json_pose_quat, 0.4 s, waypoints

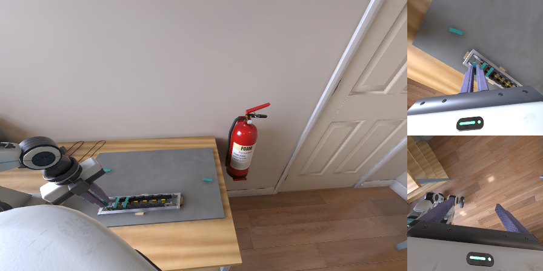R 341 -377 294, 0 0 -100, 0 -100 0, 128. L 185 480 75, 12 -2 -99, 98 -17 13, 9. Base. Head 31 37. Camera 144 45 560, 68 42 -60, 52 -85 0
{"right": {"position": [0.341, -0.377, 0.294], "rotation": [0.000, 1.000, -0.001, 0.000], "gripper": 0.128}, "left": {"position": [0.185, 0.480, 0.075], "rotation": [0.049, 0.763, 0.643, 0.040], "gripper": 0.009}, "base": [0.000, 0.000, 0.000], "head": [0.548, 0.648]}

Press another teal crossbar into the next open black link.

{"left": {"position": [0.235, 0.428, 0.072], "rotation": [0.111, 0.913, 0.391, 0.049], "gripper": 0.000}}
